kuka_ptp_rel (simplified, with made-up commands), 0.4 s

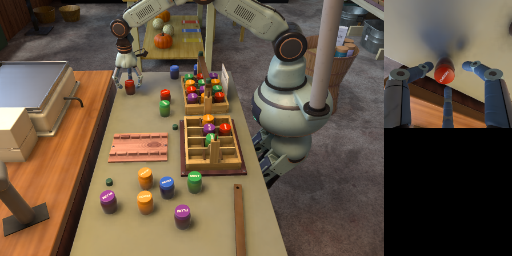R joints 8 46 68 2 58 -101, 607 -82 56, 0 0 -100, -4 100 0, 66, tips 0 -41 147, 36 20 147, -35 20 146. Torso joints 268. Base. Camera 388 1062 715, -4 -78 -63, -100 4 1

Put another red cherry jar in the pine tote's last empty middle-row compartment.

PTP_REL {A1 -0.13, A2 0.34, A3 -0.15, A4 -0.28, A5 -0.28, A6 -0.05}
GRIP(66.1)
